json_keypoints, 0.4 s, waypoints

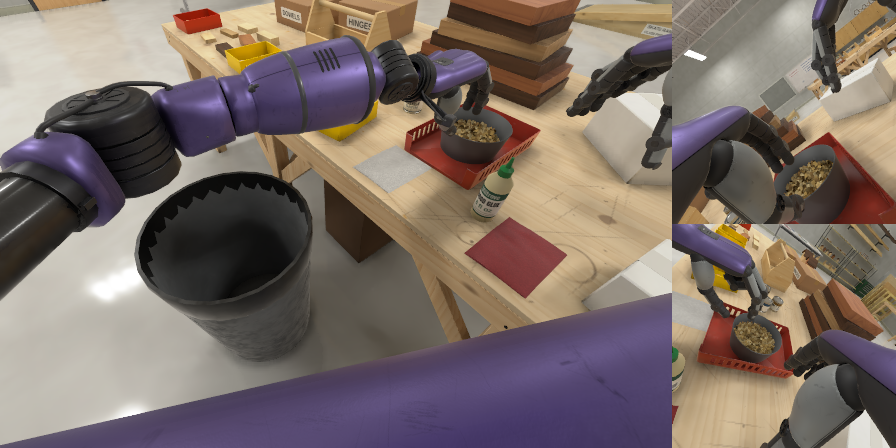R 566 -720 215, 0 1 -100, 100 -1 0, 168, tips 26 -19 216, 37 182 218, 7 183 219, -22 184 213, -49 181 180. L 788 -505 146, 23 -46 -86, -39 76 -52, 56, tips 26 -41 217, 42 -123 219, 11 -123 219, -17 -71 116, -38 -68 105. Camera 133 -16 566, 63 -14 -76, -21 -98 0
{"right": {"points": [565.7, -720.7, 335.1, 471.5, -719.4, 215.2, 659.5, -720.5, 215.0], "thumb": [26.2, -18.5, 216.2], "index": [36.9, 182.4, 218.3], "middle": [6.9, 183.1, 219.3], "ring": [-21.9, 183.8, 212.8], "little": [-49.1, 180.7, 180.0]}, "left": {"points": [760.1, -449.4, 249.1, 773.1, -476.0, 126.8, 802.6, -533.7, 166.0], "thumb": [26.0, -41.0, 217.4], "index": [41.8, -123.0, 219.0], "middle": [10.7, -123.0, 218.7], "ring": [-17.2, -70.5, 115.9], "little": [-37.5, -68.3, 104.5]}}

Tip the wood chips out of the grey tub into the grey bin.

{"right": {"points": [565.6, -720.4, 335.1, 471.5, -719.5, 215.2, 659.5, -720.4, 215.1], "index": [36.9, 182.3, 218.3]}, "left": {"points": [760.7, -454.7, 230.1, 776.1, -486.0, 111.0, 800.7, -534.2, 143.7], "thumb": [26.1, -47.8, 217.4], "index": [41.8, -115.9, 219.0], "middle": [10.7, -115.9, 218.7], "ring": [-17.3, -70.5, 116.0], "little": [-37.1, -68.4, 104.6]}}
